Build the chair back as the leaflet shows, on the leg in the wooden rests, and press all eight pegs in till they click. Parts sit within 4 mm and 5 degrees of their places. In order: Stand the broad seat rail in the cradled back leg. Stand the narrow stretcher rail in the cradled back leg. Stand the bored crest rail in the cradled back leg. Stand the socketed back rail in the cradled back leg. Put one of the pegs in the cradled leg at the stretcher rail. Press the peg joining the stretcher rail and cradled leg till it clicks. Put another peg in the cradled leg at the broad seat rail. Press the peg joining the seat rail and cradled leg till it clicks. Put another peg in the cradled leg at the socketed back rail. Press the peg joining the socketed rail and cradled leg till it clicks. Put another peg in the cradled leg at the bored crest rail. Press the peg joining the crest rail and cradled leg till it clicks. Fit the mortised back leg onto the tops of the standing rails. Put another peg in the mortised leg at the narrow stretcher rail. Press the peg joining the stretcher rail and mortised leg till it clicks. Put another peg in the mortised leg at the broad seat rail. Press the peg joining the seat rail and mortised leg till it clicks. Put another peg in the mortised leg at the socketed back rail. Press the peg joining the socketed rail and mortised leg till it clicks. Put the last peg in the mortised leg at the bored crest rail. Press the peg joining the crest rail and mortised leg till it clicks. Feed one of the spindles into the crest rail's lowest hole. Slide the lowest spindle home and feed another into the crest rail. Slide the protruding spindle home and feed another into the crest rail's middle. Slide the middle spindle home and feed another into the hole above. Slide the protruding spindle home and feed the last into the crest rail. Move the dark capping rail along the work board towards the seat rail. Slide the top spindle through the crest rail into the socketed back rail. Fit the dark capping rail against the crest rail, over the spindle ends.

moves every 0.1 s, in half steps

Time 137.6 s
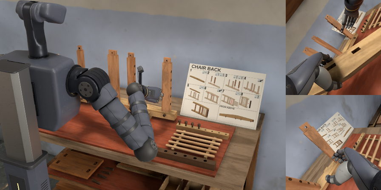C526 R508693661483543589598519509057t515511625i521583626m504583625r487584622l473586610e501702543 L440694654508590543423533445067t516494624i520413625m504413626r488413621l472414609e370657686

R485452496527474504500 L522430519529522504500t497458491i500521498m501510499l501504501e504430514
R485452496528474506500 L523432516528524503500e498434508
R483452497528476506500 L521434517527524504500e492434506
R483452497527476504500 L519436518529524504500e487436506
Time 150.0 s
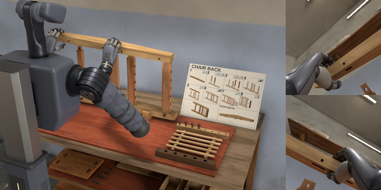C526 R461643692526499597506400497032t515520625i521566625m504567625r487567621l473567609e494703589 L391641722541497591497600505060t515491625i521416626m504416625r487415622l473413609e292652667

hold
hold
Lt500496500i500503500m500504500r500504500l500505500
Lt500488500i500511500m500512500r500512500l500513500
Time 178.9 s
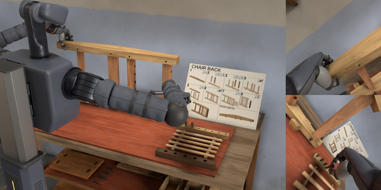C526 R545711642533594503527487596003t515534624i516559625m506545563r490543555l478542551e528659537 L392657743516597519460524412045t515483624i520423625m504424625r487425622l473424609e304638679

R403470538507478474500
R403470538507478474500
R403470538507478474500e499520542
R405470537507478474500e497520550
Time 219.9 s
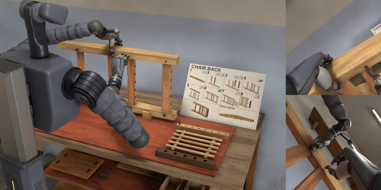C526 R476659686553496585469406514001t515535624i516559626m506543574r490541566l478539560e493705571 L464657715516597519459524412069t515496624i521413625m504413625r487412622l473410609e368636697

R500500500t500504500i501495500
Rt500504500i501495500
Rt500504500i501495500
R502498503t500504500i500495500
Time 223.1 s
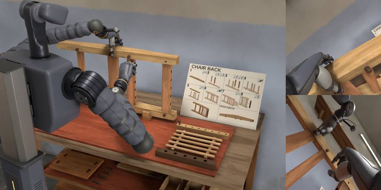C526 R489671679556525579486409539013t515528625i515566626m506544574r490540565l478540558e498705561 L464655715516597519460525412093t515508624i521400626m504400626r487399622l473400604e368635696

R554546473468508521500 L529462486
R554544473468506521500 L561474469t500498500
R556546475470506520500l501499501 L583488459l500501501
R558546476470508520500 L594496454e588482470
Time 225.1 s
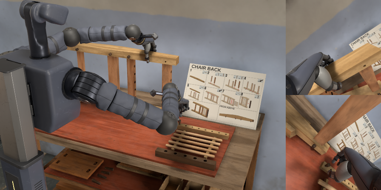C526 R546729657514599494542500591014t515526624i515567625m506544574r490540566l479539560e521680557 L510657692516597519460525412058t515495624i521422626m504422626r488420622l472411609e412625674

R504518514 Lt502461493i500511498m500503498r500504499l500501500
R501506504 Lt504450486i499517496m500508497r500507499
Lt503456487i499520495m501512497r500509499l500503501
R500500500 Lt503455486i499524495m501516497r501508499
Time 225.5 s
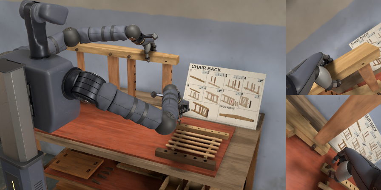C526 R546731658514599494542499591014t515526624i515567625m506544574r490540566l479539560e520681559 L510657692516597519459524412053t515488625i520420625m504419625r487417622l473413609e412626674

Lt503457487i500523495m501515497l500503501
Lt503459488i500521496m500514497l500502500
Lt502464491i500516498m500512498l500501500
Lt501470493i500513498m500510498r500506499
Lt500474495i500511498m500509498
Lt500476496
R500502500 Lt500477497i499511499m500508499
R500512500 Lt500474496i499512499m501509499
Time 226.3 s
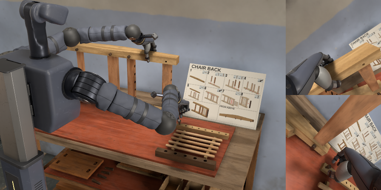C526 R546731658515599495542499591014t515526624i515567625m506544574r490540566l479539560e520681559 L510657692516597519459524412054t515490625i521421625m504420625r487418621l473413609e412626674

R498518501 Lt501469494i499514498
R498518501 Lt502463492i500516497m501511498r500507500l500501500
R497514499 Lt502461491i500518497
R497508499 Lt502460490m500512497l500502500
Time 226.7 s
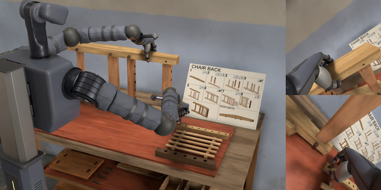C526 R546735658515599494542499591014t515526624i515567625m506544574r490540566l479539560e519682559 L510657692516597519460524412053t515489624i521422625m504420625r487418622l473414609e412626674

Lt502461490m500511497r501507499
Lt502462491
Rt500505500i500496500 Lt501463492i499516497l500502500
Lt501465492i499515497m500510498
Rt500505500i500495500 Lt501468493i500514497m500509498r500506499
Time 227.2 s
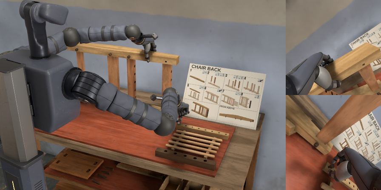C526 R546735659515599495542499591010t515529624i515565625m506544574r490540566l479539560e519682559 L510657692516597519459524412053t515489625i521422625m504420625r488419622l473414609e412625674

Rt500504500i500495500 Lt501470494i500513498
Rt500504500i500495500 Li500512498m500508498l501502500
Rt500504500i500495500 Lt500471495
Rt500502500i500499500
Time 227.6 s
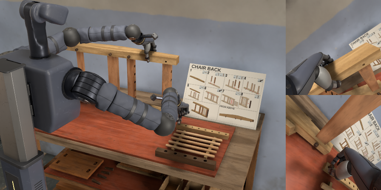C526 R546735659515599495542499591004t515533625i515560626m506544574r490540566l479539560e519682559 L510657692516597519459524412054t515490624i521422625m503420625r487419622l473415609e412626674

Rt501504499i501496499r500500499 Ll500503501
Rt501508497i502491497m500500497r500500497l500500498 Lt501469494
Rt501511496i502488496 Lt501467493i500513498
Rm500500497r500500497l501500497 Lt501466493i500514498m501509499l500501500
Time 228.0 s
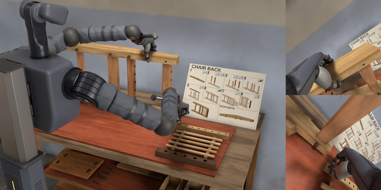C526 R546735659515599495542499591002t515534624i516559625m506544571r490540564l479539558e519682559 L510657692516597519459524412054t515490624i521422625m503420625r487419621l473415609e412626674

Rt501511497i502488496m500500497r500500497l501501497 Lt501465492i500515497m501509498
Ri502488496m500500497
Rm500500497r500500497l500500498 Ll500502501
Rm500500497r500500497l500500498 Lt501466493i499514498
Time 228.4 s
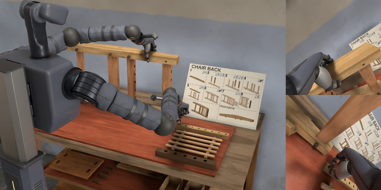C526 R546735659515599495542499591002t515534624i516559625m506544568r491540561l479539555e519682559 L510657692516597519459524412053t515490624i521422625m504420625r487419621l473414609e412626674

R500492500 Lt501467493
R500474500i501489496m500500497r500501497l500501498 Ll500501500
R499456498
R496450493m500500497r499501498l500501498 Lt501468494
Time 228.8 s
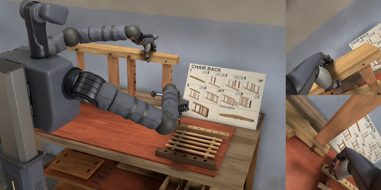C526 R546729658515599495542499591002t515534624i516559625m507544565r491541558l479540553e520681559 L510657692516597519459524412054t515490624i521422625m504420625r487419621l473414609e412625674

R490450478 Li500513498
R479452454e517474450
R470454441503500498500m500501499r500501499l500501499 Lt500469494
R466450446514498493500
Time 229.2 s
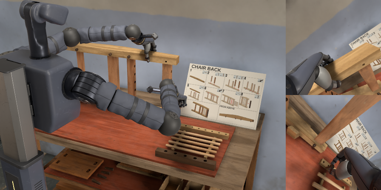C526 R541718649517599498542495591003t515534624i516559625m507545563r490541557l478541551e523676549 L510657692516597519459524412054t515490624i521422625m504420625r487419621l473414609e412626674

R467446462523496487500
R472450483528496484500r500502499
R476454497531498485500
R478456503532496483500
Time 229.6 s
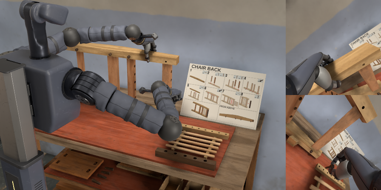C526 R536707646528594520537470588003t515534624i516559625m507545563r490543556l478542551e523673536 L510657692516597519459524412054t515490624i521422625m504420625r487419621l473414609e412626674

R478454503531496482500
R479454502531496482500
R479456502532496483500
R479458502532496483500
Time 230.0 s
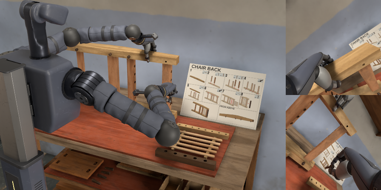C526 R532696648539582542529446579003t515534624i516559625m507545563r490543556l478542551e520674529 L510657692516597519460524412054t515490624i521422625m504420625r487419621l473414609e412626674

R481458503531498482500e484518479
R481458503531498482500
R479456504532496483500
R479458504532496483500
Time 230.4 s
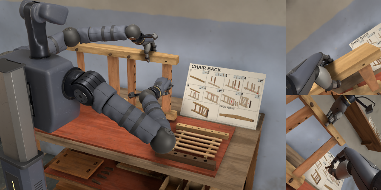C526 R528686649548563561518425564003t515534624i516559625m507545563r490543556l478542551e516679525 L510657692516597519460524412054t515490624i521422625m504420625r487419621l473414609e412625674

R481458503533496481500
R481458503533498481500
R482458505532498483500e455556504
R482458505532496483500e451558509
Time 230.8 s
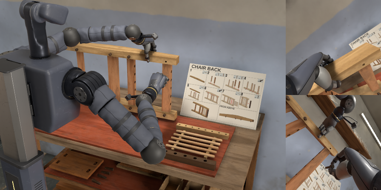C526 R523675651553540575506410544003t515534624i516559625m507545563r490543556l478542551e507690524 L510657692516597519460524412054t515490624i521422625m504420625r487419621l473414609e412625674

R482458505533496481500e438566515
R482458505533498481500e427572524 Lt501468494r501506500l499502500
R482458505532498483500e426568533
R484460506532498483500e439552535
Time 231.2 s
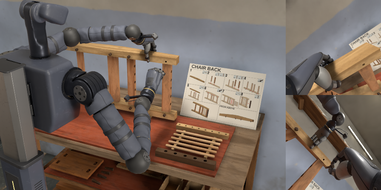C526 R520665652555513582493402521003t515534624i516559625m507545563r490543556l478542551e493705529 L510657692516597519459524412054t515490624i521422625m504420625r488419622l473414609e412625674

R489464517529498483500e476526540
R504474538520498487500e514506551 Ll500503501
R514482551512498492500e530496557
R515490545e523494545
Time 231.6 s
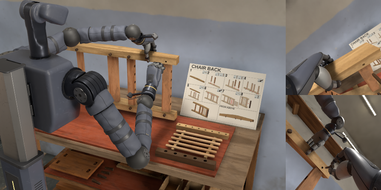C526 R521660660554498584484402508003t515534624i516559625m507545563r490543556l478542551e493708540 L510657692516597519460524412054t515490624i521422625m504420625r488419622l473415609e412626674

R512496528502500499500e512496528 Ll500502500
R505500511e506498513
R501500502e502500503
hold
hold
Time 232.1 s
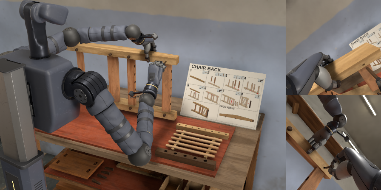C526 R522659663555497584484402507003t515534624i516559625m507545563r490543556l478542551e494707544 L510657692516597519459524412054t515490624i521422625m504420625r488419622l473415609e412626674

hold
R502498506
R503498512
R504498514
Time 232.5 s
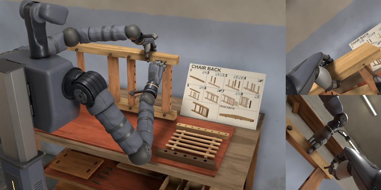C526 R523659665554497584484402507003t515534624i516559625m507545563r490543556l478542551e495707545 L510657692516597519460524412054t515490624i521422625m504420625r488419622l473415609e412626674

R503500512
R504500509
R504498507
hold
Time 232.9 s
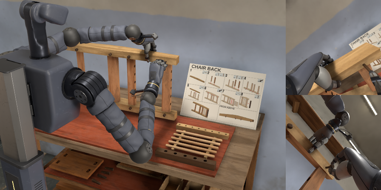C526 R524659667555497584484402507003t515534624i516559625m507545563r490543556l478542551e495707547 L510657692516597519459524412054t515490624i521422625m504420625r488419622l473415609e412626674

R499500503
hold
R500500500
hold
hold
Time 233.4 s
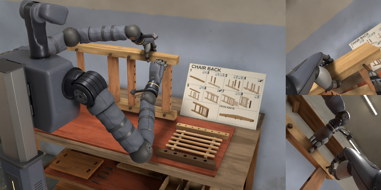C526 R524659667554497584484402507003t515534624i516559625m507545563r490543556l478542551e495707548 L510657692516597519459524412054t515490624i521422625m504420625r488419622l473415609e412626674

R502500503t502514496i502488496
R503500508t502516495i502486495
R504500509
R504500509i502485495
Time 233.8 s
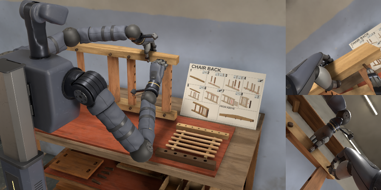C526 R525659668554497584484402507002t515535624i516559625m507545563r490543556l478542551e496706549 L510657692516597519460524412054t515490624i521422625m504420625r488419622l473415609e412626674

R505498511
R503500512
R504500514
R506500513 Lt500467493i500514497m500509498l500503501
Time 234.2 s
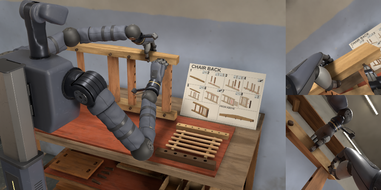C526 R525659671554497584484402507002t515535624i516559626m507545563r490543556l478542551e497706551 L510657692516597519460524412054t515489624i521421625m504420625r488418622l473414609e412626674

hold
R502500503
Lt500466492i500516497m500510498r500507499
Lt501465492l500503500
hold
R501500502t502513496i502486495 Lt500466492
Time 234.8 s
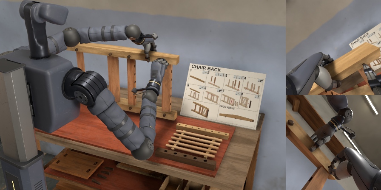C526 R526659671554497584484402507002t515535624i516559626m507545563r490543556l478542551e497706552 L510657692516597519459524412053t515489624i521421625m504420625r487418622l473414609e412626674

R500500500t502510497i502490497
Rt501503499i501497499 Lt500467493r501507499l501504501
Rt500499500i500501500
Rt500498500i500502500
Rt500497500i499503500 Lt500468493i499515498l500503501
